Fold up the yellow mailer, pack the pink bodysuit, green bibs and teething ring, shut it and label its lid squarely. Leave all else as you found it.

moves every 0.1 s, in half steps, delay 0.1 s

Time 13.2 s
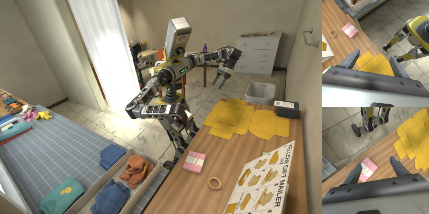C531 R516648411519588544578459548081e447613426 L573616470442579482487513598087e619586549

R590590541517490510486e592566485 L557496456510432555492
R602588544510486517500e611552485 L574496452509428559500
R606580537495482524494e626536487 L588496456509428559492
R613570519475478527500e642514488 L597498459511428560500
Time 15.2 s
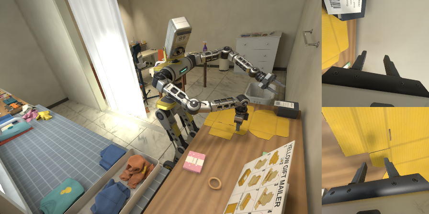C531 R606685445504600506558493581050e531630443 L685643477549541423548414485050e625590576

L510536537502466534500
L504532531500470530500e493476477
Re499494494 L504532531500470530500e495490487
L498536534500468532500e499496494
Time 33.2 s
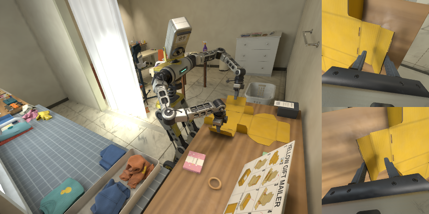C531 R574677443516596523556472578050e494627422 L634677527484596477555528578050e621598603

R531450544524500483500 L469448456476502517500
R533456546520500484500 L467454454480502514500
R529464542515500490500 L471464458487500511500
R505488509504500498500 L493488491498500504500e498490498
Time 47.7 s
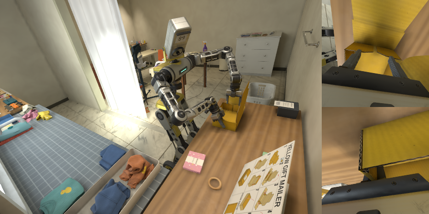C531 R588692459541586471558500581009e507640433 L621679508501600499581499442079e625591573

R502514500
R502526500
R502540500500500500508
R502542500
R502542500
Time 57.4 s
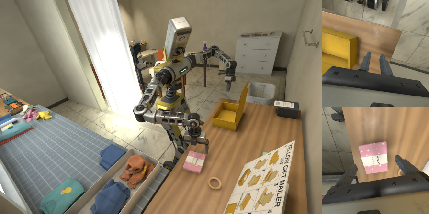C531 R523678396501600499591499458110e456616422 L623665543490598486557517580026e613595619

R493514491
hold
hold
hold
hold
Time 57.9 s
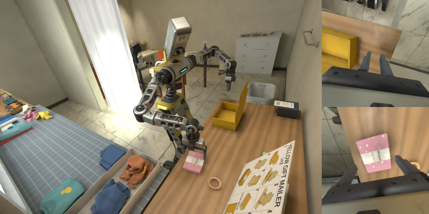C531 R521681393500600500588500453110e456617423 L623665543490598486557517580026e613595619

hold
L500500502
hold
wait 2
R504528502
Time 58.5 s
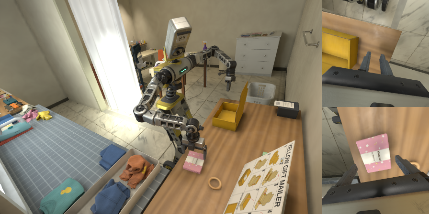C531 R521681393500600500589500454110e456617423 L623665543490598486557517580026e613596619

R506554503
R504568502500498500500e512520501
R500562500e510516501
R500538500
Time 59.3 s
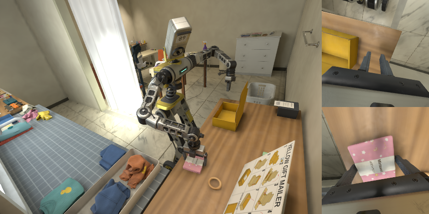C531 R522696394500600500589500454110e459622423 L623665543490598486557517580026e613596619

hold
R500500500
hold
hold
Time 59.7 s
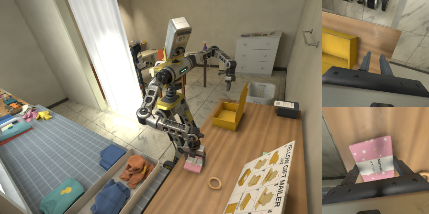C531 R522696394500600500589500454090e459622423 L623665543490598486557517580026e613596619

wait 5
R498502500
hold
hold
R511464513500496500500
R525430529500488500500
R548432552500476500500
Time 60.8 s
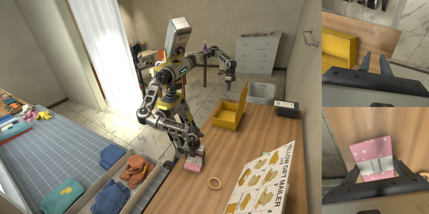C531 R522693395500600500590500455089e458621423 L623665543490598486557517580026e613596619

R568458574500466500500
R581474586500460500500
R582476588500460500500
R582476590500460500500
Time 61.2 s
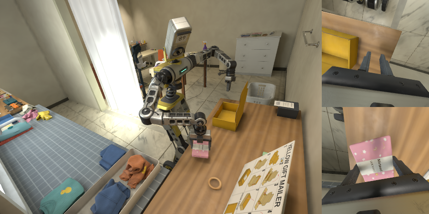C531 R536682409500600500597500477089e465622421 L623665543490598486557517580026e613596619

R580478590500458500500e579520497
R580478590502458500500
R582478588502460500500
R582478588500460500500
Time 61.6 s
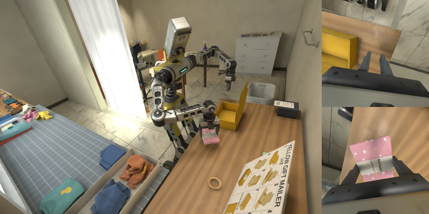C531 R553677429500600500600500508089e482628421 L623665543490598486557517580026e613596619

R580476588500460500500
R580476590502460498500
R582478590502460498500
R582482590500460500500e602488538
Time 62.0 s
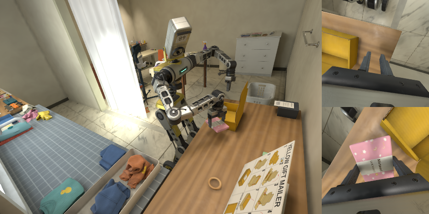C531 R571672448500600500593500537089e503630426 L623665543490598486557517580026e613596619

R582486590500460500500
R582494590500458498500
R582502590500458498500
R582506590500460498500
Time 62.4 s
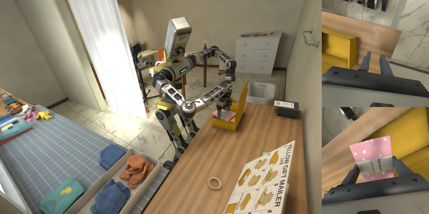C531 R588670467500600500577500563089e525628436 L623665543490598486557517580026e613596619

R577506583500462500500
R550504554500476498500
R522502523500490498500
hold
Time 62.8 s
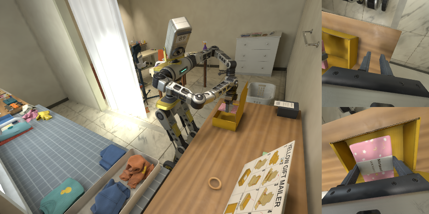C531 R604671484499600500558500581089e540625451 L623665543490598486557517580026e613596619

R500500500
hold
R500500500
R500504498
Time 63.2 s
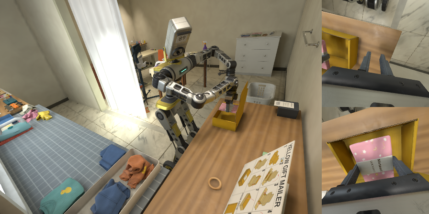C531 R604671485500600500558500582089e541625451 L623665543490598486557517580026e613596619

R500530498
R498558498
R498572500
R500574500
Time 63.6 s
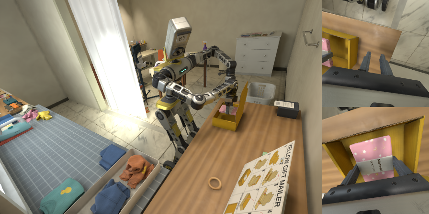C531 R604677484500600500558500582089e540628452 L623665543490598486557517580026e613596619

R500572502e495522511
R498568500
R500544498
R500518500500500500518
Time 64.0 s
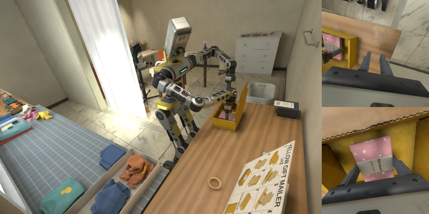C531 R604693484500600500558500582089e538633454 L623665543490598486557517580026e613596619

hold
hold
hold
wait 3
R500448500
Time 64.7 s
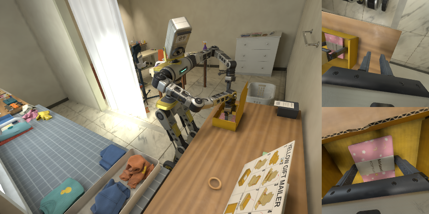C531 R604695484500600500558500582107e538634455 L623665543490598486557517580026e613596619

R498396498
R487384490
R466408478502502500500
R439440457504502498500e452488432
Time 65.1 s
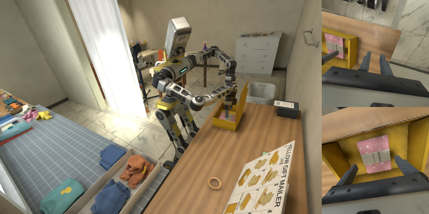C531 R603678483500600500558500582107e539629451 L623665543490598486557518580026e613596619

R413470437504502498500e423500419
R400484428504502498500
R396490427504502496500
R394492427506502497500
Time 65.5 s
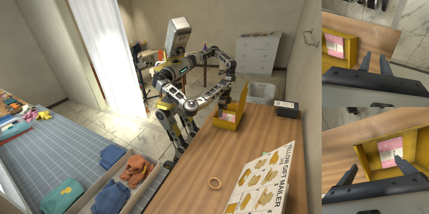C531 R586669472502600503559496581107e524628435 L623665543490598486557518580026e613596619

R394492427
R394490427504502498500
R394490427506502499500
R394490427506502499500
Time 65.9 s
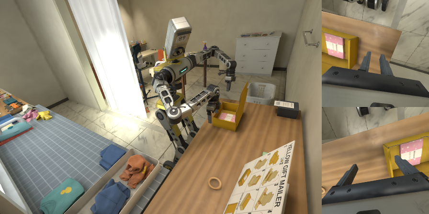C531 R564667456505600506560492580107e497628423 L623665543490598486557518580026e613596619

R394490427504502496500
R396490427504500496500
R403490432504500498500
R441494457
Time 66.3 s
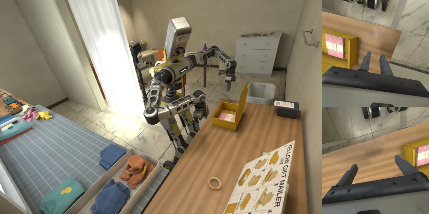C531 R541665440508599510560487579107e467619420 L623665543490598486557518580026e613596619

R478498485
hold
hold
R502500500500502500500 B501500501
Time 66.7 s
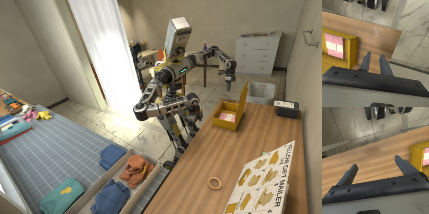C531 R533664435508599511561486578107e457613421 L623665543490598486557518580026e613596619

B509500509
B524500522
B540501536
L504504498 B549502544
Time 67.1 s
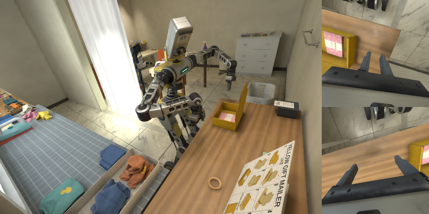C531 R540663433509599511559486580107e464613417 L626665544491598485555517582026e614596620

B548502544
B539501536
B524501523
hold
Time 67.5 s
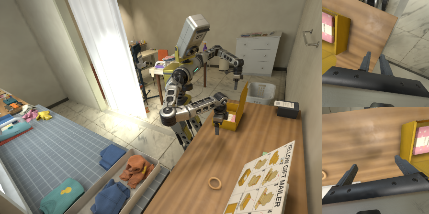C531 R570664427507599512549486586107e496614402 L642665547492598484544518588026e619596621

R496498502
hold
L500500498
hold
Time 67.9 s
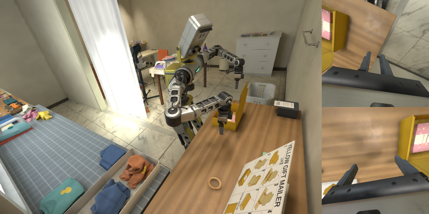C531 R572664427507599512547486587107e500613400 L643665548493598484543518589026e620596622

hold
hold
R542510467494502497500
R585520431489504495497
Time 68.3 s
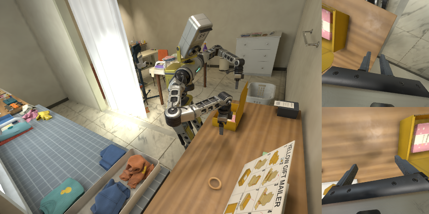C531 R573664426507599512547487587107e499613401 L643665548493598484543517589026e620596622

R602524417489504495500
R602524417487502492500
R602522417485502492500
R602524417485504492497
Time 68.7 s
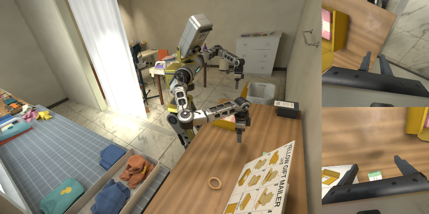C531 R595669409511599503549492587104e515621401 L643665548493598484543517589026e620596622

R602524417485504492500
R600526417487504492500e590500521
R593536424487504492500
R578544437489502495500
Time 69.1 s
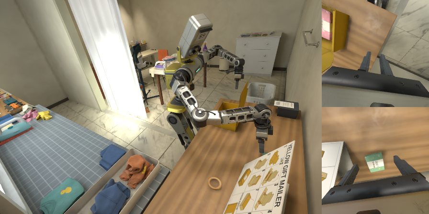C531 R616675391516599494551497586101e534623405 L643665548493598484543517589026e620596622

R547536463492500497500
R518518486
hold
hold
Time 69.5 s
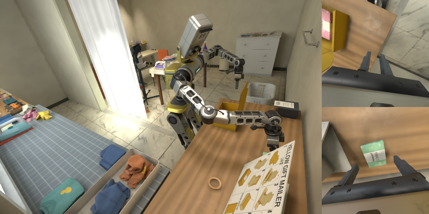C531 R624681385517598490552500586101e545624410 L643665548493598484543517589026e620596622

hold
R505528495
R509554491
R511566493
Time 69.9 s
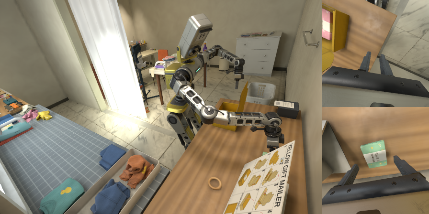C531 R625685384518598489552500586101e546625410 L643665548493598484543517589026e620596622

R511558493
R509538495
R504516498
hold
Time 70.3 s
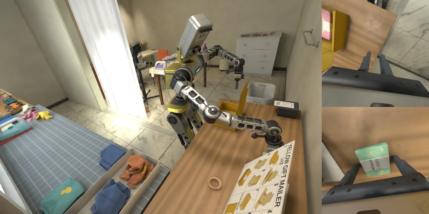C531 R627695383517598489552500586101e551628415 L643665548493598484543517589026e620596622

hold
hold
R500500500500500500463
hold
hold
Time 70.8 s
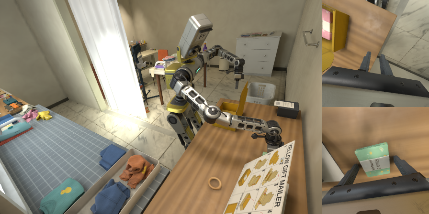C531 R627695383518598489552500586086e551628415 L643665548493598484543517589026e620596622

hold
hold
hold
hold
R485462510
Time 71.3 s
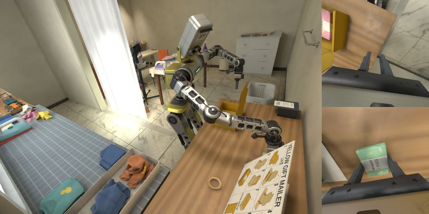C531 R627695383518598489552500586066e551628415 L643665548493598484543517589026e620596622

R467430522
R443434538500502500500
R423458555e404492459
R408472566
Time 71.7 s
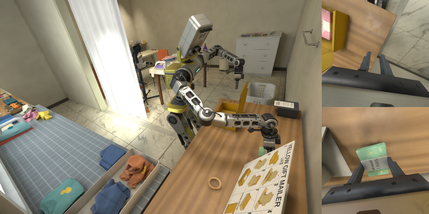C531 R621685388518598489552500585066e540627409 L643665548493598484543518589026e620596622

R399476571502502500500
R399476573
R399474573502502500500
R399474573
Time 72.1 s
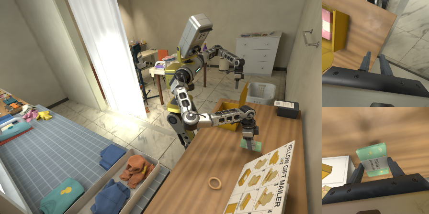C531 R600679402518598489553500585066e518625403 L643665548492598484543518589026e620596622

R397476573500502502500
R397476573
R401476571502502502500
R433476555502502500500
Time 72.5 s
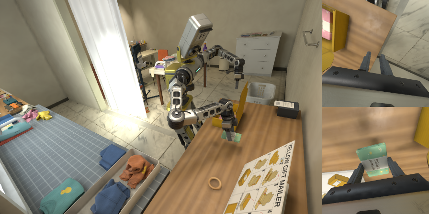C531 R579673418518598488554500584066e500618401 L643665548492598484543518589026e620596622

R476478533502502500500
R523488547e549530498
R555496583502502502500e607568500
R563500612e637584514
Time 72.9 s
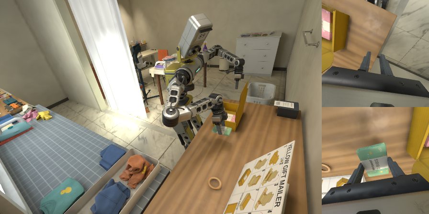C531 R572669428518598489555499583066e498616401 L643665548493598484543517589026e620596622

R554502623500502500500e641580535
R540502621e632558544
R533504615500502500500e626524541
R548504606e630490541
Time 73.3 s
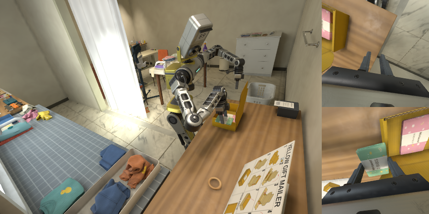C531 R584669453517598488556500583066e527632407 L643665548493598484543517589026e620596622

R567504600e634464546
R579504598502502500500e628456557
R578502594e611466569
R555500565e568484554
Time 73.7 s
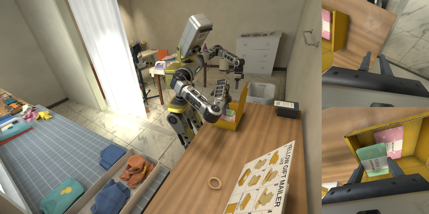C531 R597671475517598488558501582066e556627418 L643665548493598484543517589026e620596622

R527500531502500498500
hold
hold
R500500500
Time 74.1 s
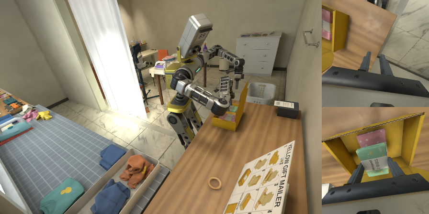C531 R604671484517598488558500581066e565625425 L643665548493598484543517589026e620596622

hold
R500502500
R500530500
R498566500
R498586500
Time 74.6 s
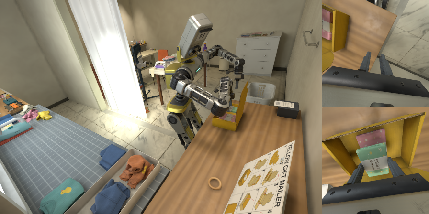C531 R604673484517598488558500582066e564626425 L643665548493598484543517589026e620596622

R500586500
R500558500
R500526502500500500517
hold
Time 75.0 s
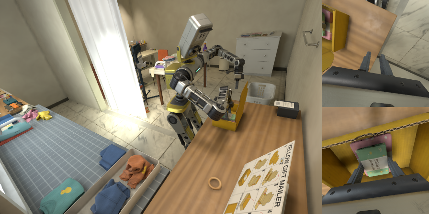C531 R604689484517598488558500581066e561633427 L643665548493598484543517589026e620596622

hold
hold
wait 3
R498444496e511470489
R495394489e514448480
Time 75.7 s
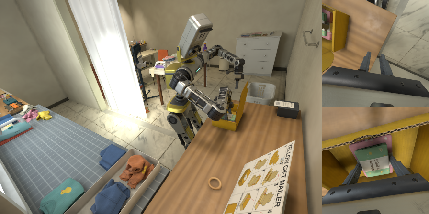C531 R604690484517598488558500581083e561634427 L643665548493598484543517589026e620596622

R481402459500496502500e489450458
R462444427500490504503e449464434
R448478397502488504500e409470417
R439496382502486504500
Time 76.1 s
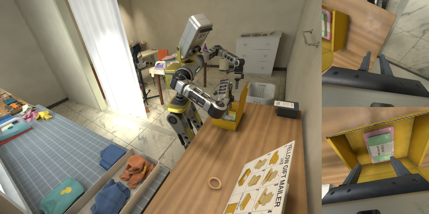C531 R600673476516598489555500583085e558624418 L643665548492598484543518589026e620596622

R434504376501486506500
R434506376501486508500
R436504376501486506500
R436504376501484506504
